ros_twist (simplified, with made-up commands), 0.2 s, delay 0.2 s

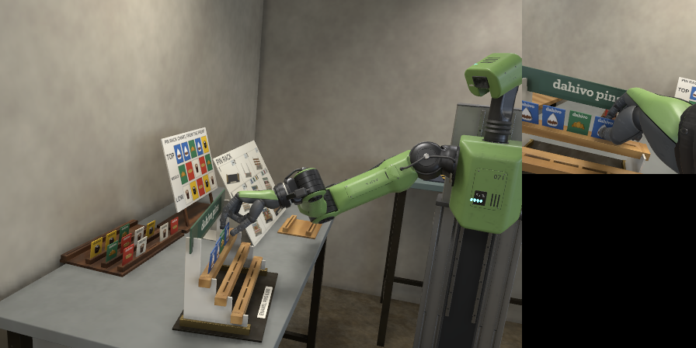R 535 -564 156, 46 -31 -83, 11 -91 40, 0, tips 21 39 124, 20 69 126, 5 34 76, -9 33 67. Base. Camera 1476 -82 552, -89 -39 -23, -42 91 7

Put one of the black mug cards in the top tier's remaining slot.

twist: {linear: {x: 0.000, y: -0.001, z: 0.029}, angular: {x: 0.00, y: 0.00, z: 0.00}}
gripper: {position: 0.000}
thumb: {thumb_x: 0.000, thumb_y: 0.000, thumb_z: 0.000}
index: {index_x: 0.000, index_y: 0.000, index_z: 0.000}
middle: {middle_x: 0.000, middle_y: 0.000, middle_z: 0.000}
ring: {ring_x: 0.000, ring_y: 0.000, ring_z: 0.000}
cmd_vel: {linear: {x: 0.000, y: 0.000}, angular: {z: 0.00}}
